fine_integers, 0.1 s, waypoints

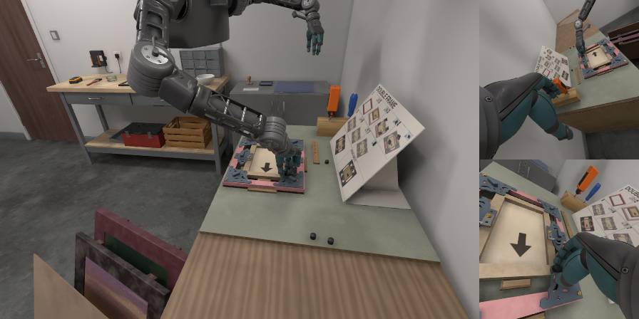R 473 -234 892, 0 0 -100, 25 97 0, 19, tips 15 30 124, 24 64 125, 6 64 125, -10 40 65. L 377 400 1196, 1 0 -100, -57 82 -1, 80, tips 14 0 125, 23 -94 126, 6 -94 125, -10 -40 66. Base. Camera 691 -943 1392, -42 75 -52, 88 47 -5
47319,-23401,89236,-3983,-31157,-48,1948,1507,2974,12415,2395,6418,12546,592,6426,12495,-991,4018,6486,37741,39952,119561,-9375,29864,-61,7957,1445,40,12455,2342,-9440,12563,602,-9395,12541,-990,-4017,6583,0,0,0

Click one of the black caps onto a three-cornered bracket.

47393,-23192,90071,-3975,-31128,71,1943,1525,2923,12374,2395,6365,12545,589,6443,12493,-991,4018,6586,37787,39971,119586,-9288,29776,-7,7963,1437,-43,12459,2341,-9457,12561,600,-9412,12542,-990,-4014,6510,4,9,2
